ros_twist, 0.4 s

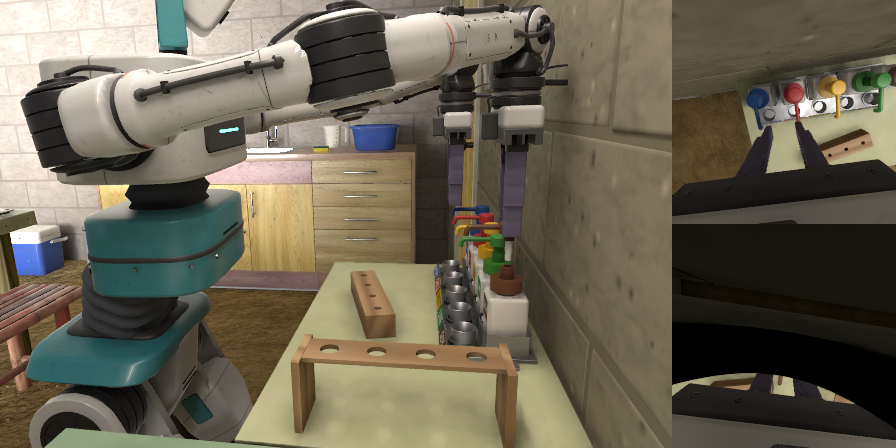R 569 -76 191, 0 0 -100, -8 -100 0, 26. L 534 199 182, 0 0 -100, -10 -100 0, 42. Base. Camera 384 -769 359, -9 97 -23, 100 8 -3

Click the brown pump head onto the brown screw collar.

right_twist: {linear: {x: 0.000, y: 0.001, z: -0.058}, angular: {x: 0.00, y: 0.00, z: -0.02}}
right_gripper: {position: 0.000}
left_twist: {linear: {x: 0.000, y: 0.000, z: 0.000}, angular: {x: 0.00, y: 0.00, z: 0.00}}
left_gripper: {position: 0.042}
cmd_vel: {linear: {x: 0.000, y: 0.000}, angular: {z: 0.000}}
